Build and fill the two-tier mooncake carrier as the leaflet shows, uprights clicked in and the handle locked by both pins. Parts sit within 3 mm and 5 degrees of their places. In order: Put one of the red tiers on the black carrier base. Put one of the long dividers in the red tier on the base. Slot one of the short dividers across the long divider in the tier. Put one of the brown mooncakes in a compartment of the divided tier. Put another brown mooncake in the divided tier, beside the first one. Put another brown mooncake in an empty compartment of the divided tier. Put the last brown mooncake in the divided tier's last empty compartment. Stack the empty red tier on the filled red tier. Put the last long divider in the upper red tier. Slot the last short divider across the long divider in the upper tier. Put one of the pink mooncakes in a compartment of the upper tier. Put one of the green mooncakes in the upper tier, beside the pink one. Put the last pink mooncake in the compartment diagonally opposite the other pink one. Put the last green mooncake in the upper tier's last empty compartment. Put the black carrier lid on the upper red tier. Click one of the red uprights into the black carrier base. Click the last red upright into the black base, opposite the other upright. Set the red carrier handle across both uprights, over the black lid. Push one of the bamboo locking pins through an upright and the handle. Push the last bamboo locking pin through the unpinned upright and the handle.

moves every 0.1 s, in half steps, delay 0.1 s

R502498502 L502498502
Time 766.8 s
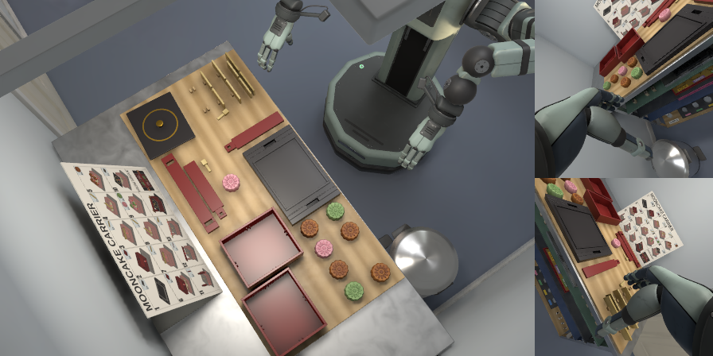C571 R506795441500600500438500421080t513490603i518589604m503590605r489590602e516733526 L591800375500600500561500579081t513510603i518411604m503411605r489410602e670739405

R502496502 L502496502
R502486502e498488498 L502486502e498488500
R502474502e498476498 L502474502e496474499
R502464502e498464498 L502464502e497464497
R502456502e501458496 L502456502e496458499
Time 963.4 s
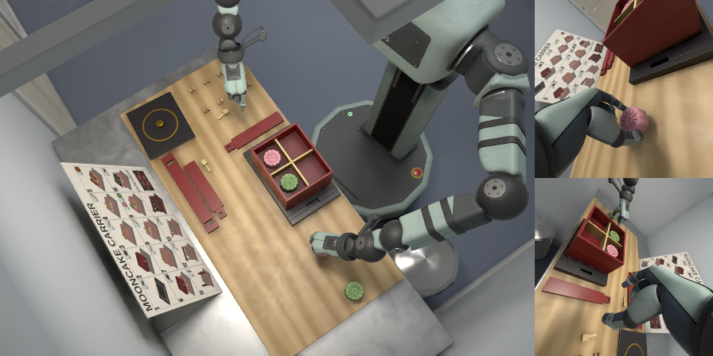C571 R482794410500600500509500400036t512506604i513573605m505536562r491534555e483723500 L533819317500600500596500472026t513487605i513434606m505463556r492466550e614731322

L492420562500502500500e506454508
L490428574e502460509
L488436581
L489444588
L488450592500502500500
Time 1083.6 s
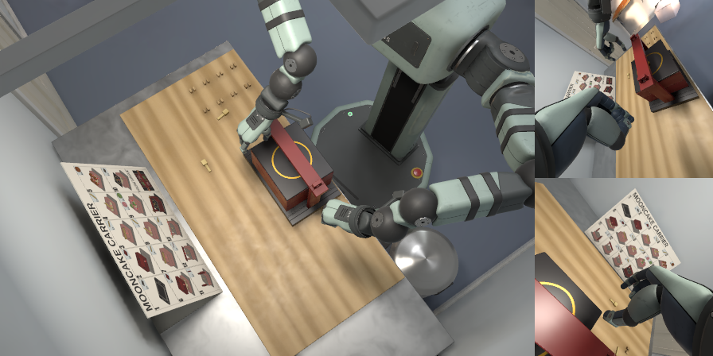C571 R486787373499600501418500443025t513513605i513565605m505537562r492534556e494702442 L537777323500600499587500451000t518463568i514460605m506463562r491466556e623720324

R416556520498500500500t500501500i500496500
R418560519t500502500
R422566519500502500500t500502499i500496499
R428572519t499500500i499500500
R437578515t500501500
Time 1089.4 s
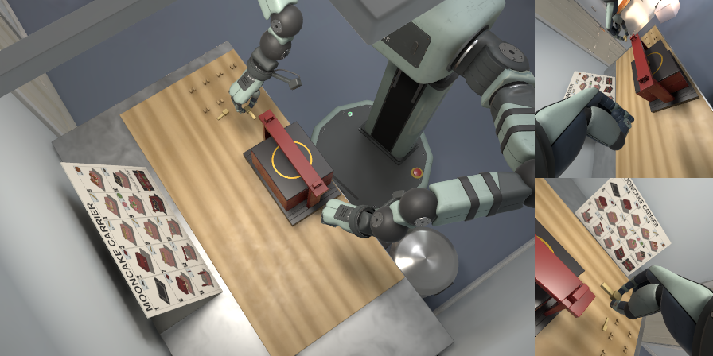C571 R489782399500600500417500445003t513529604i513551605m505537555r492535550e492695463 L537777323500600499587500450000t518463568i514460605m506463562r491466556e623720324

R529512517
R511520507
hold
hold
hold
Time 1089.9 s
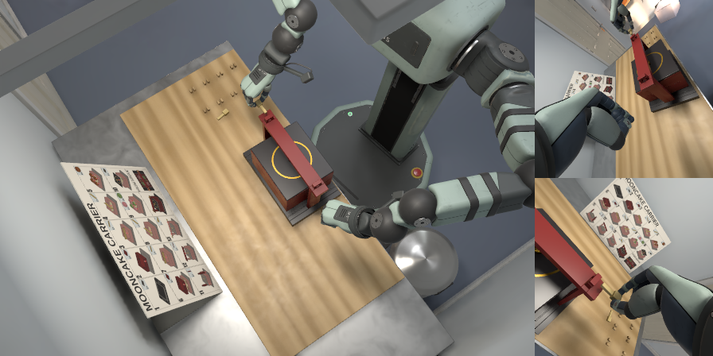C571 R493784401500600500417501445003t513529604i513551605m505537555r492535550e493694461 L537777323500600499587500450000t518463568i514460605m506463562r491466556e623720324

hold
hold
R503502503496504501500
R503508505491508502500
R503510505
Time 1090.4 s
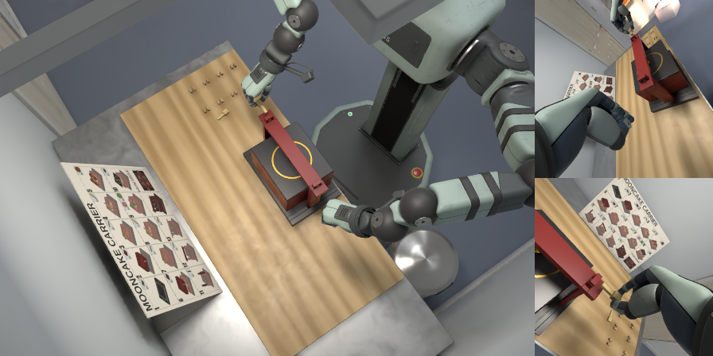C571 R493785401500600497415498447003t513529604i513551605m505537555r492535550e493694460 L537777323500600499587500450000t518463568i514460605m506463562r491466556e623720324

R503510503t502505499r500501499
R504510499
R505508497
R505502495
R508500492
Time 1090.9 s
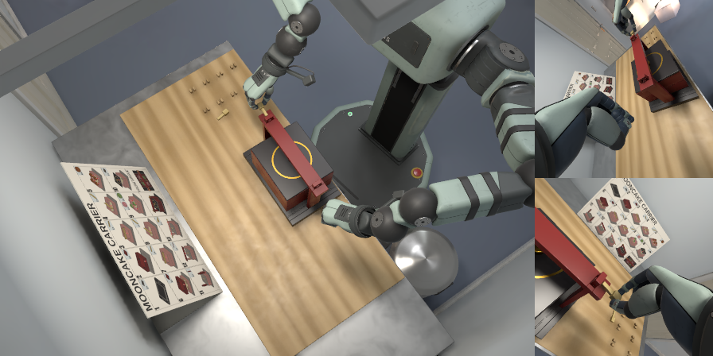C571 R494787400499600497415498448003t514528604i513551605m505537555r492536549e493695457 L537777323500600499587500450000t518463568i514460605m506463562r491466556e623720324

R510500490
R511500488t500506499
R511498486
R511500486
R511500488
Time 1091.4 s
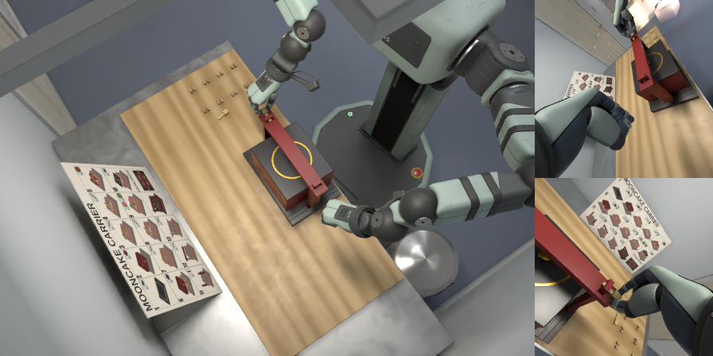C571 R497788396499600497415498448003t513529605i513551605m505537555r492536549e496695451 L537777323500600499587500451000t518463568i514460605m506463562r491466556e623720324

R508500492
R505500495
R505500497
hold
hold
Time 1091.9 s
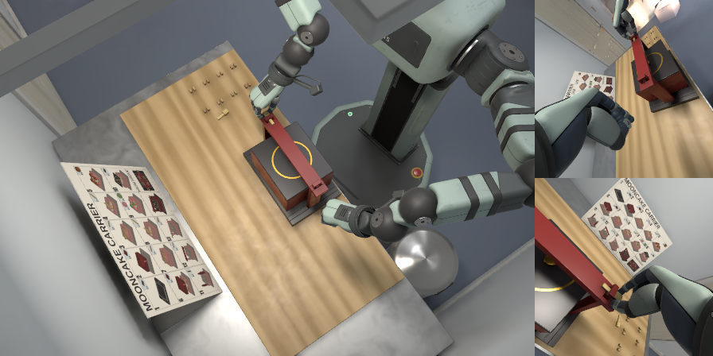C571 R498788395499600497415498448003t512529605i513552605m505537555r492536549e497694449 L537777323500600499587500450000t518463568i514460605m506463562r491466556e623720324

hold
Rt501503499i501497499
Rt501500500i500499500
Rt500499500i500501500
hold
Rt500499500i500501500
Rt501498500i500501500
Rt501493500i500505500
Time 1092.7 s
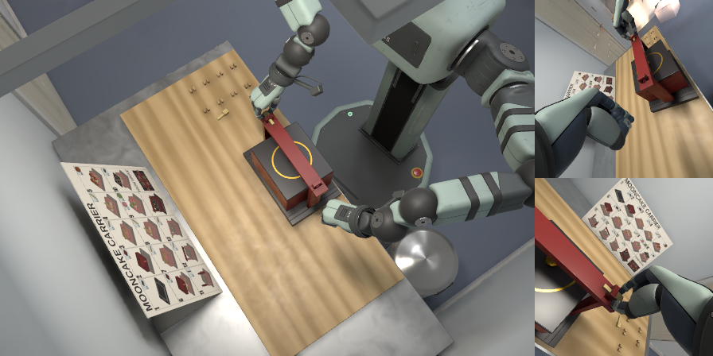C571 R498788394499600497415498448005t511528604i513554605m505537555r492536549e497694449 L537777323500600499587500451000t518463568i514460605m506463562r491466556e623720324

Rt501490500i499505500m500499503r500499503
Rt501490500i500504500r500499504
Rt501495500i500501500m500500505r500499504
Rt501500500m500500504r500499504
Rt500502500i500499500m500501503
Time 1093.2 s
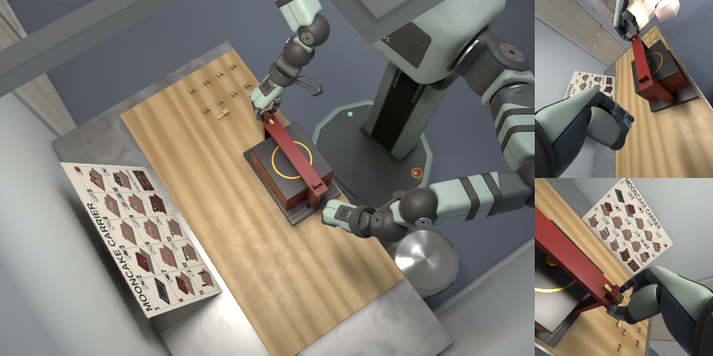C571 R498788394499600497415498448017t513518604i513559605m505536560r492534553e497694449 L537777323500600499587500450000t518463568i514460605m506463562r491466556e623720324

Rm500500502
hold
hold
R502484502i500499500
R499474504500498500500t500505499i500495499m500500499r500500499
R489484512499486496500t500501500i500499500m500501500r500500501e470512553
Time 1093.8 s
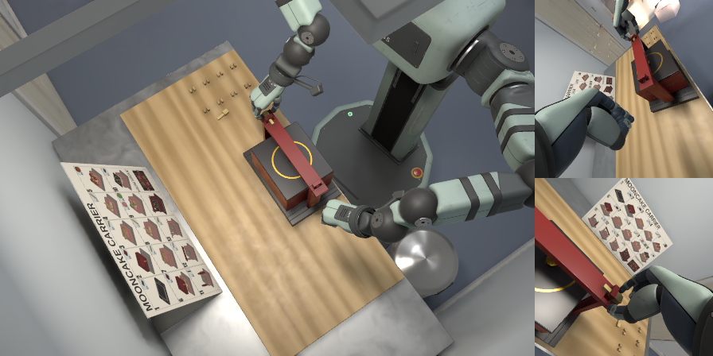C571 R498786394499600497415498447014t513520604i513558605m506536562r492534555e497693451 L537777323500600499587500450000t518463568i514460605m506463562r491466556e623720324

R479502520500472492500t500502500i500498500
R472516524500464490500t500505499i500495499m500500499r500500499
R470522526498464489500t499500500i500501500m500500501r499500500
R472522524498464489500t500499500m500500501r499500500
R474524523498464491500r500500501
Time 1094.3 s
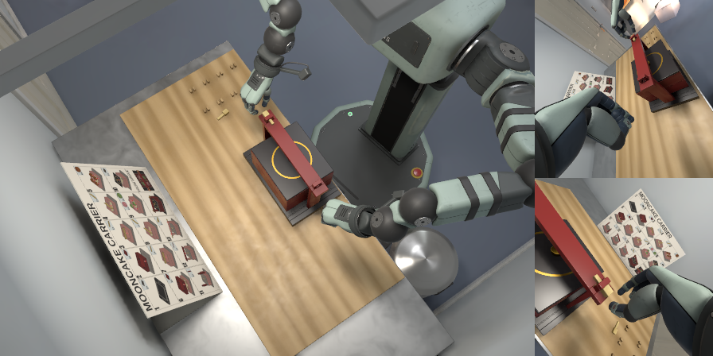C571 R492788399509600497432504427009t513524604i513554605m506537562r491534555e484706476 L537777323500600499587500450000t518463568i514460605m506463562r491466556e623720324

R475524521498464491500
R475524521500464492500
R475526521500464490500
R475526519498464489500
R475528519498464491500
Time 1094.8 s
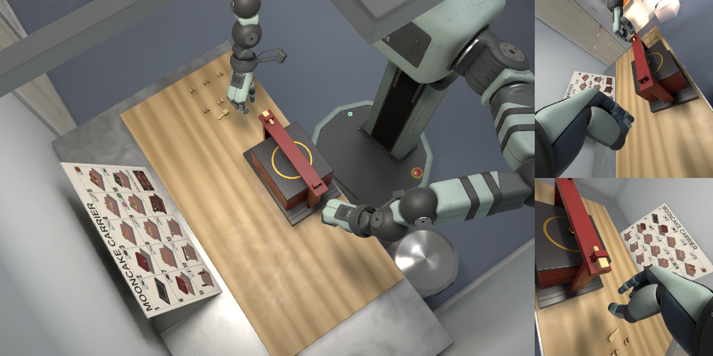C571 R485795404519598501460508409012t513523604i513557605m506537563r492534556e481719492 L537776323500600499587500451000t518463568i514460605m506463562r491466556e623720324

R477528519500464492500
R477526519500464492500
R477526519498464491500
R477528519498464491500e491520486
R480528518498464489500
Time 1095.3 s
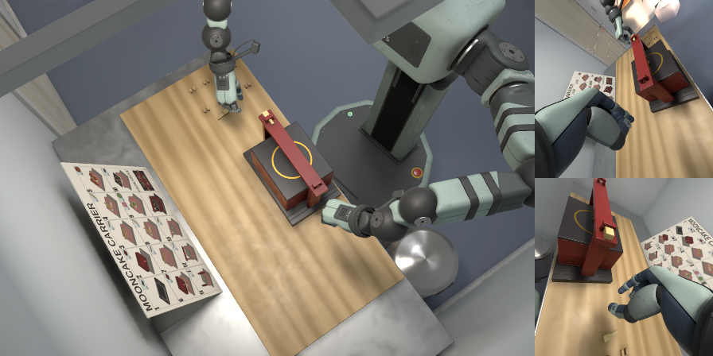C571 R479803410526596507494509401012t513523604i513557605m506537563r492534556e480724492 L537777323500600499587500450000t518463568i514460605m506463562r491466556e623720324

R480528516500464490500
R480530516500466492500
R482530516498466491500
R482532516500464490500
R482532515500464490500
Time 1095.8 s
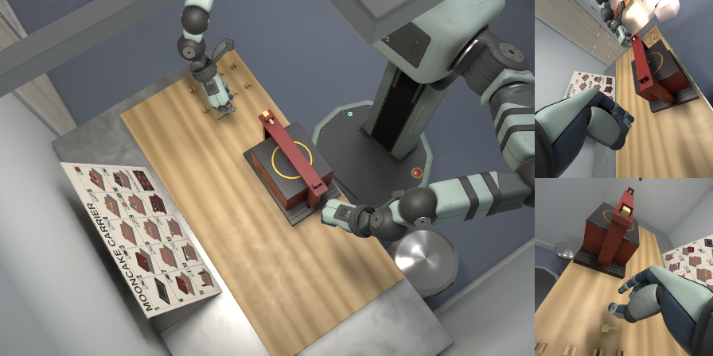C571 R473811414531594516528507404012t513523604i513557605m506537563r492534556e477727480 L537777323500600499587500450000t518463568i514460605m506463562r491466556e623720324

R485534513500466492500
R485534513500466492500
R487534511500464490500
R490534510498466489500
R492532506498468491500
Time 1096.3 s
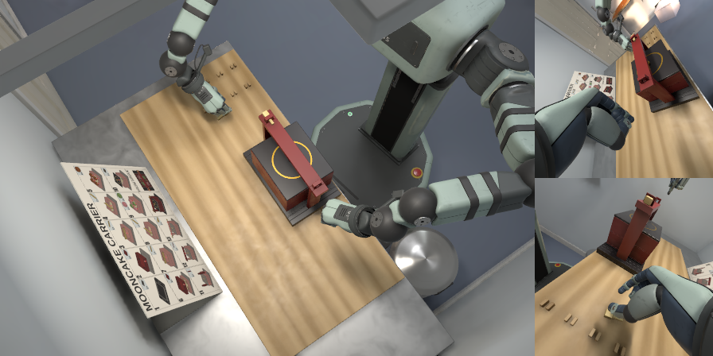C571 R468821417533590527558503419012t513523604i513557605m506537563r492534556e476735462 L537777323500600499587500451000t518463568i514460605m506463562r491466556e623720324

R497520505499480496500
hold
hold
R503498503
hold
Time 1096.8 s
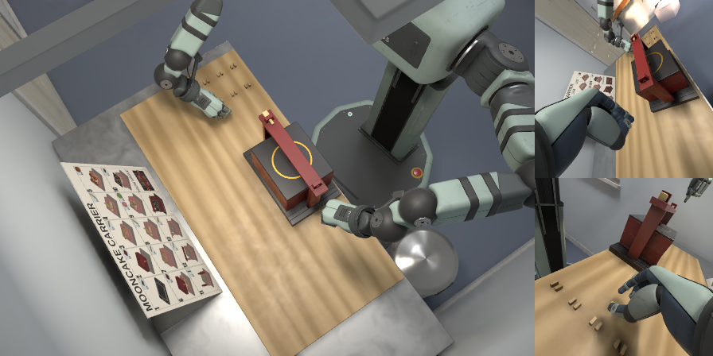C571 R467825418533590530568500426012t513523604i513557605m506537563r492534556e477738458 L537776323500600499587500450000t518463568i514460605m506463562r491466556e623720324

hold
R502512498
R503526497502502500500
R502530498
R504524501500500500500
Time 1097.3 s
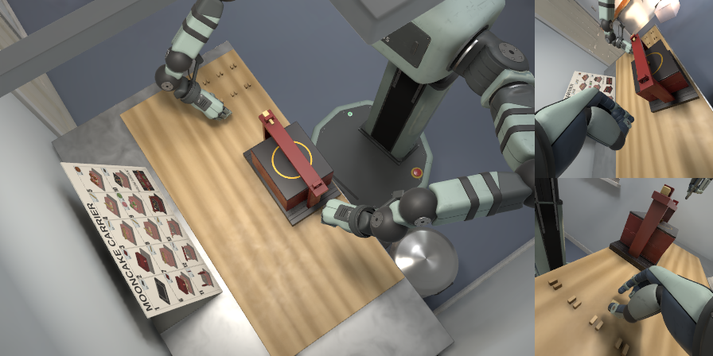C571 R467829418533589531567501426012t513523604i513557605m506537563r492534556e477742456 L537777323500600499587500450000t518463568i514460605m506463562r491466556e623720324

R503520503
R502514502
R502506502
hold
Ri499500500
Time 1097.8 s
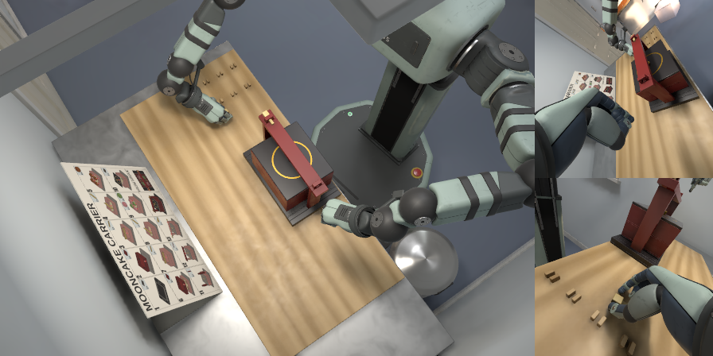C571 R467832418533589530567500426012t513522604i513556605m506537563r492534556e477745455 L537777323500600499587500450000t518463568i514460605m506463562r491466556e623720324

Rt499499501
Rt499500500i499499500
Rt499504500i500496500
hold
Ri500495500
Rt500504500i501495500
Ri501495500
Rt500504500i501494500
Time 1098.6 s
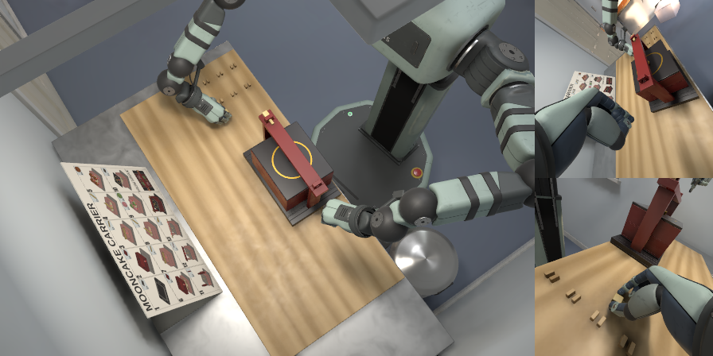C571 R467832417533589530567500426005t513526605i513551606m506537563r492534556e477745455 L537777323500600499587500450000t518463568i514460605m506463562r491466556e623720324

Rt500501500i500498500
Rt500505499i501495498m500500499r500500499
Rt500507498i501493497m500500497r500500497
Rt500508498i501492498
Rm500500497
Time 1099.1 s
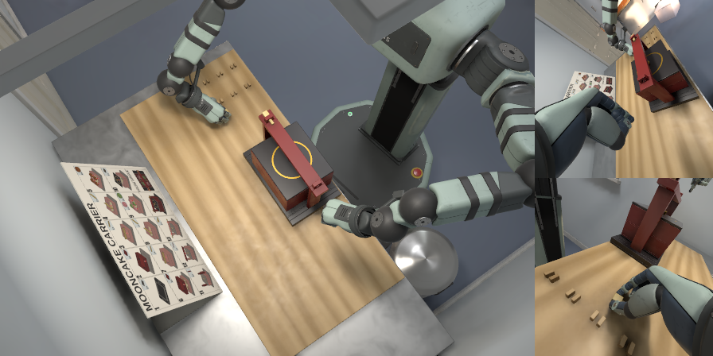C571 R467832418533589530567501426004t513527605i514550605m506537561r492534554e477745455 L537777323500600499587500450000t518463568i514460605m506463562r491466556e623720324

Rm500500497r500500498
Rr500500498
Rm500500497r500500498
R503500503
R503492503m500500498r500501498
R503478503500502500500
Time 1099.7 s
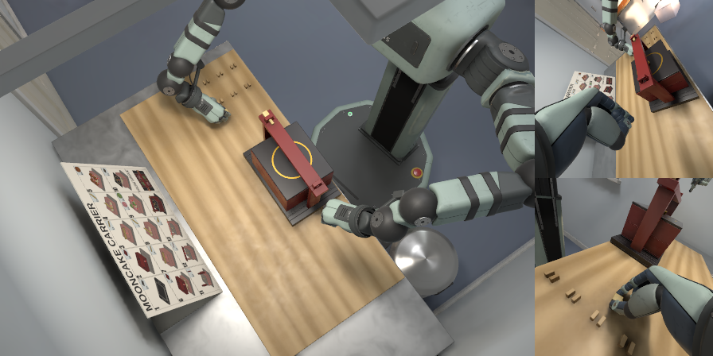C571 R467832418533589530567501426004t513527605i513549606m506537556r492534551e477744455 L537777323500600499587500450000t518463568i514460605m506463562r491466556e623720324

R504452501500512500500t500506498i500495498
R507430497500522500500m500500501
R512412490500530500500r500500501
R518402484500536500500
R526402475500538500500e505456571
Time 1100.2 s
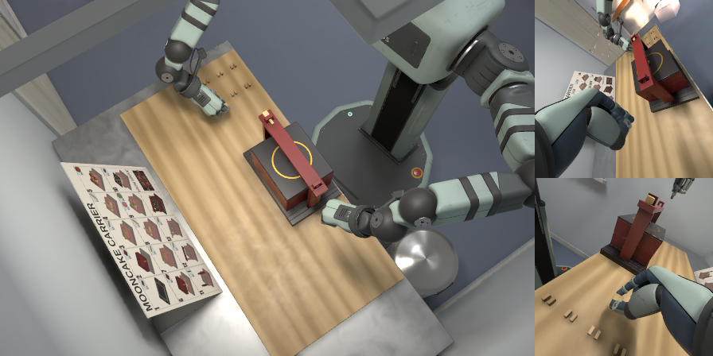C571 R469813415538590523549501413004t513527604i513550606m506537556r492535550e476729469 L537776323500600499587500450000t518463568i514460605m506463562r491466556e623720324

R532406468500538500500e505474571
R538412459500536500500e507480559
R543418454498536498500e509484543
R549426447498536498500t501506499i501493498
R552430442500538500500i501494498
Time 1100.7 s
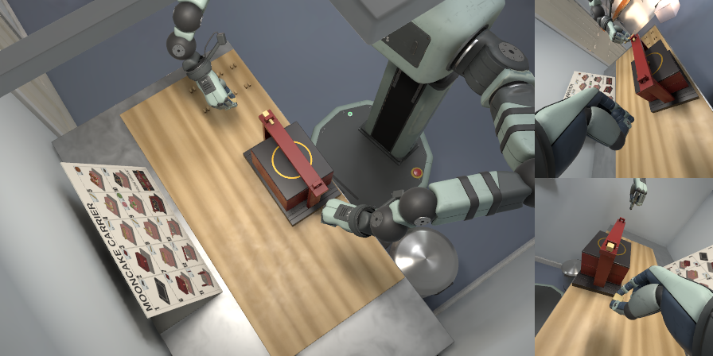C571 R479792405544590510520501402004t513527604i513550606m506537556r492535550e479723485 L537776323500600499587500450000t518463568i514460605m506463562r491466556e623720324

R559440437500538500500t501505499i501495499
R562448434500538500500
R563454428500538500500
R566462427500538500500t501506498i501494498
R568470425500538500500
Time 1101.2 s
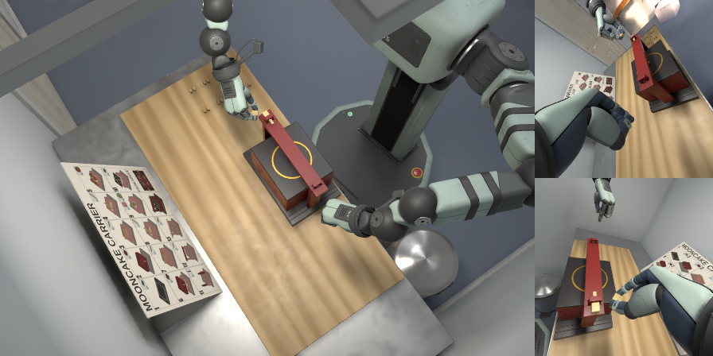C571 R496776384543590493481501402004t513527605i513550606m506537556r492535550e480717481 L537777323500600499587500450000t518463568i514460605m506463562r491466556e623720324

R568474425498538500500e506474428
R568482425498538500500t500505499m500500501
R570490424500538500500
R570494424500538500500
R570500424500538500500
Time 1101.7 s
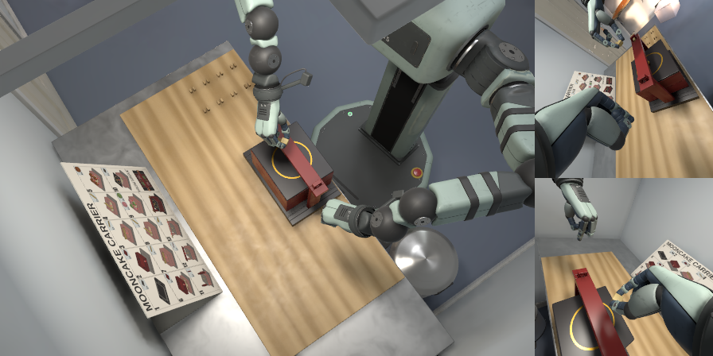C571 R513773364538590480451501413004t513527605i514550606m506537557r492535550e485708456 L537777323500600499587500450000t518463568i514460605m506463562r491466556e623720324

R570508424498538500500e560480376
R570516425498538500500e573492375
R567526429500538500500e585502378
R561534436500536500500
R542544458498528500500
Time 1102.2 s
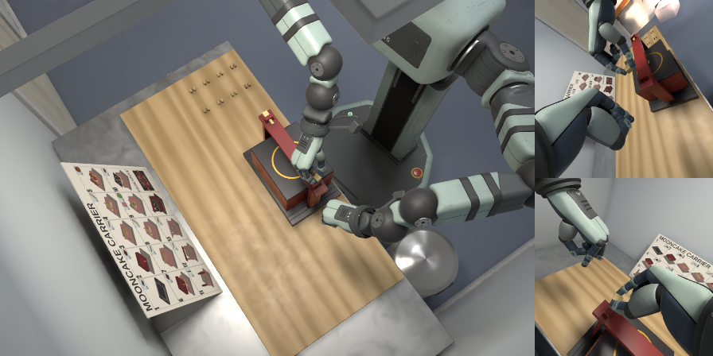C571 R531777343529590468424501435004t513527605i514550606m506537557r492535550e506705424 L537777323500600499587500450000t518463568i514460605m506463562r491466556e623720324

R520546482498520500500
R507528497
hold
hold
hold
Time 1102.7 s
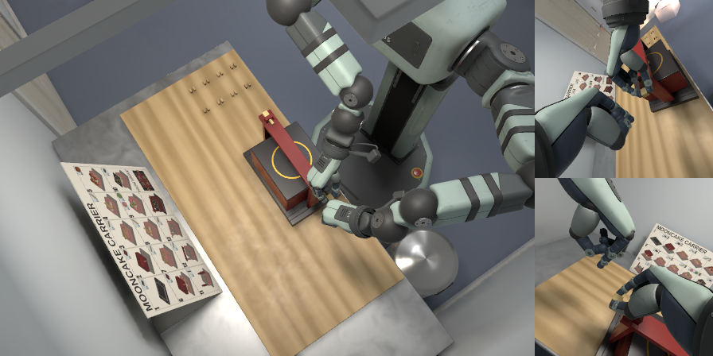C571 R535785338525590464417501444004t513527605i514550606m506537557r492535550e511709418 L537777323500600499587500450000t518463568i514460605m506463562r491466556e623720324

R497508503500504498500
R491516504501508496500
R490516506
R494508509t501506499i500495499r500500501
R495502511
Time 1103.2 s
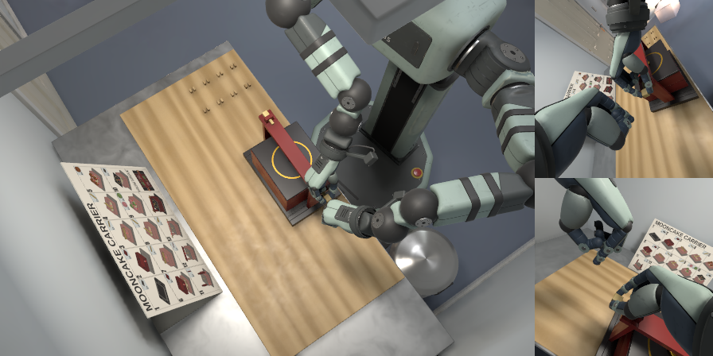C571 R533788339525589463415502447004t513527605i513550606m506537557r492535550e510711417 L537777323500600499587500451000t518463568i514460605m506463562r491466556e623720324

R495500513
R492498517
R490498518
R489500520
R489500520
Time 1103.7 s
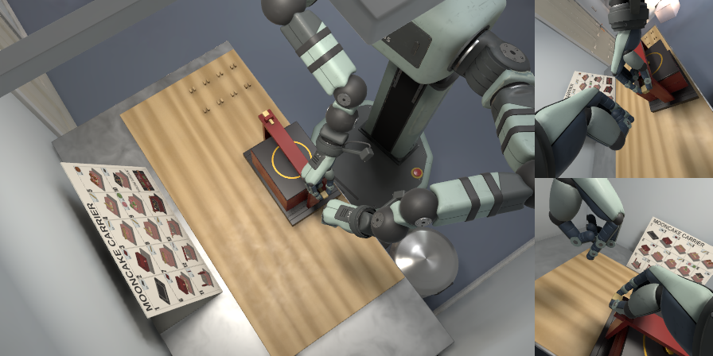C571 R532788342525589463415502447004t514527605i513550606m506537557r492535551e508710420 L538777323499600499587500451000t518463568i514460605m506463562r491466556e623720324

R490500518
R492502517
R495502513
R496502509t500506498i501494498
Rt500507498m500500499r500500499
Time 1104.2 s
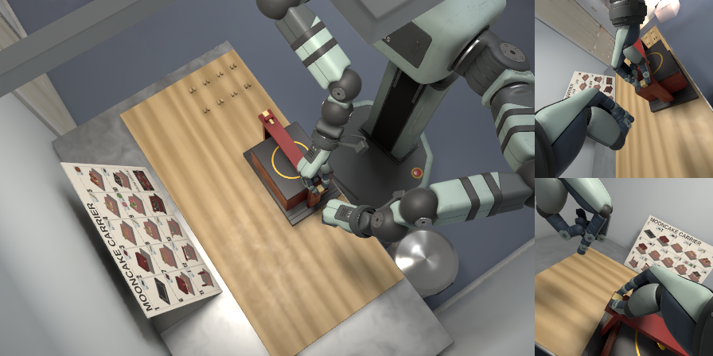C571 R529788345525589463415502447004t514527605i513550606m506537557r492535551e506709422 L537777323500600499587500450000t518463568i514460605m506463562r491466556e623720324

Ri501493498
Rm500500498
Rr500500499
Rt500506498i501495498
Rt500502499i500498499m500500501
Rt500499500i500501500r500500501
hold
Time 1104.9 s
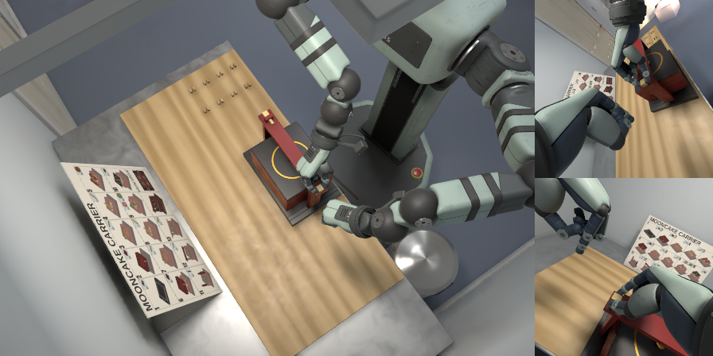C571 R529788345525589463415502447005t514526605i513549606m506537556r492535549e506709422 L538777323500600499587500450000t518463568i514460605m506463562r491466556e623720324

Rt500499500i500502500
hold
Rt500497500i499504500
Rt499494500i498509500m500500502r500500501
Ri499511500r500499503
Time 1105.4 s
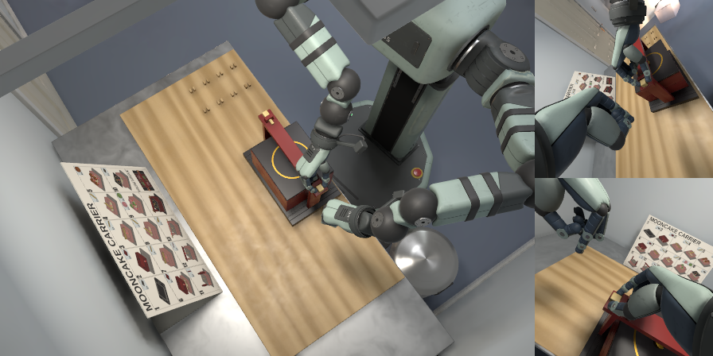C571 R529788346525589463415502447010t514522605i513552605m506537557r492535551e506709422 L537777323500600499587500450000t518463568i514460605m506463562r491466556e623720324

Rt499496500i499511500r500499504
Rt499499500i499509500m499500502
Rt499501500i499500500m499499504r500500502
Ri500496500
Rm500500502
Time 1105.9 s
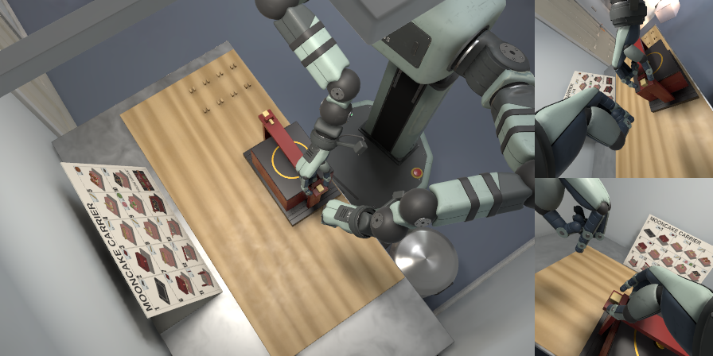C571 R529788345525589463415502447016t513520605i512560605m505536562r492534555e506709422 L537777323500600499587500450000t518463568i514460605m506463562r491466556e623720324

hold
hold
hold
R499484504
R499470506500498502500
R490454518503488505500
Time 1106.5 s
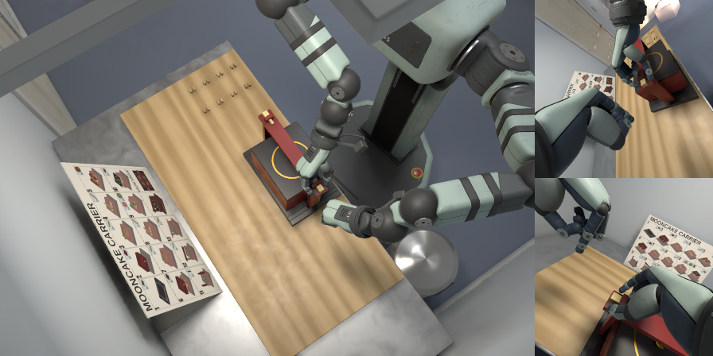C571 R529786345525589463415502447015t513520605i512559605m505537562r492534555e506707423 L537777323500600499587500451000t518463568i514460605m506463562r491466556e623720324

R478448536504476509500
R461456555505470513500e448480577
R450470569507466514500
R447482572508466512500
R447488574505466513500
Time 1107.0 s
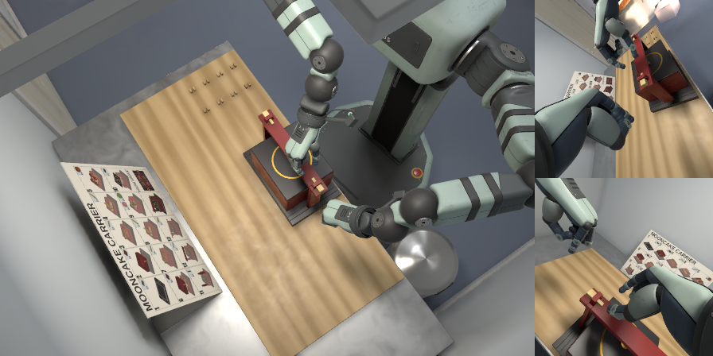C571 R520776358524594474431497428015t513520605i512559605m505537562r492534555e493702444 L537777323500600499587500450000t518463568i514460605m506463562r491466556e623720324

R449492573505466513500
R449494573507466514500
R449496575507466514500
R449498575507466514500e471532600
R448500577507466514500
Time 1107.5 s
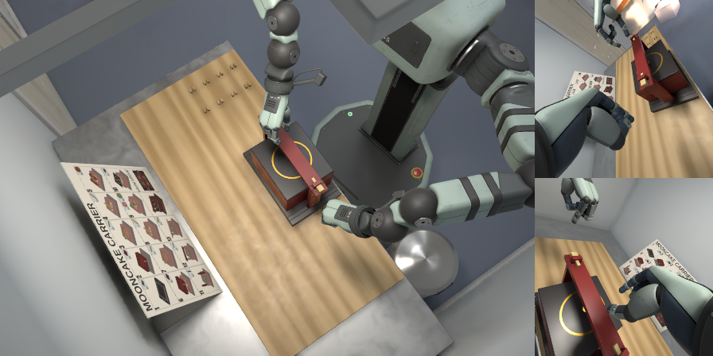C571 R505775378518597486457495410015t513520605i512559605m505537562r492534555e484707472 L537777323500600499587500450000t518463568i514460605m506463562r491466556e623720324

R447502574507464514500
R449504573507464514500
R449504573507466516500
R450506575507466516500
R451508571507468514500
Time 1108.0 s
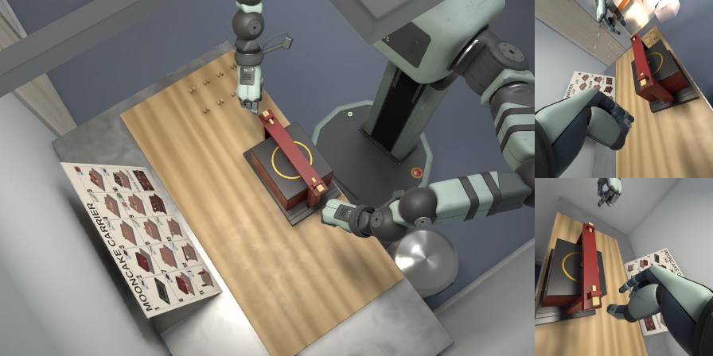C571 R490776398507600496489497401015t513520605i512559605m505537562r492534555e483715494 L537777323500600499587500450000t518463568i514460605m506463562r491466556e623720324

R458512560506472512500
R469512546504476509500
R484508527503486505500
R496502507502496502500
hold
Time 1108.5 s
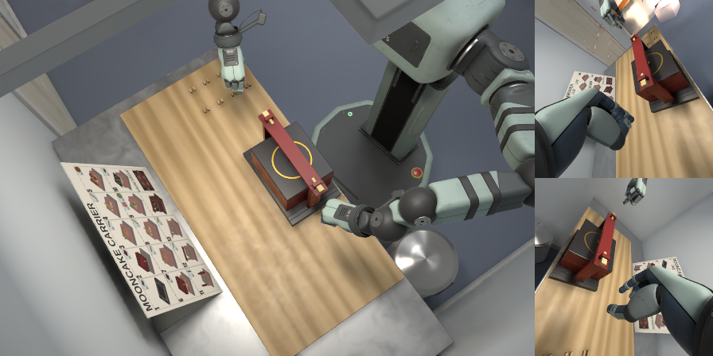C571 R481778410500600500509500400015t513520605i512559605m505537562r492534555e485720502 L537776323500600499587500451000t518463568i514460605m506463562r491466556e623720324

hold
hold
hold
hold
hold
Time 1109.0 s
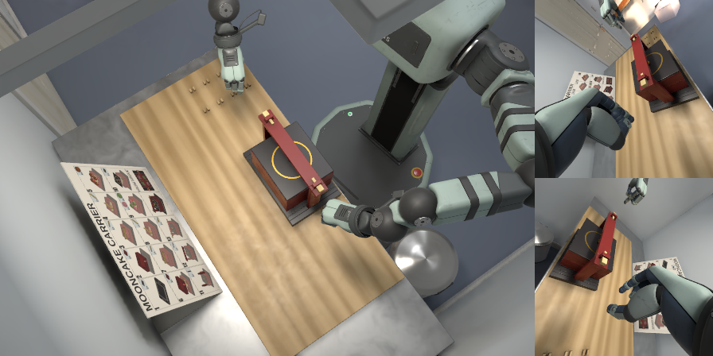C571 R481778410500600501509501400015t513520605i512559605m505537562r492534555e485719501 L537777323500600499587500450000t518463568i514460605m506463562r491466556e623720324

hold
hold
hold
hold
hold
